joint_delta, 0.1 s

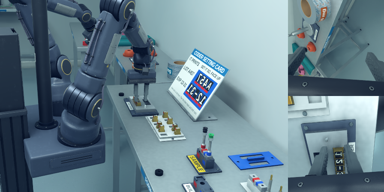R joints -38 25 -6 113 -18 54 -34, 355 -48 64, 0 0 -100, -98 21 0, 29. L joints 40 -27 18 127 -33 29 100, 348 409 208, 58 41 -71, -74 -11 -66, 110. Torso joints 479. Base. Camera -262 -1289 602, 42 83 -36, 90 -44 4

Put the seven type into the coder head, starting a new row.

R547454484530488500443500
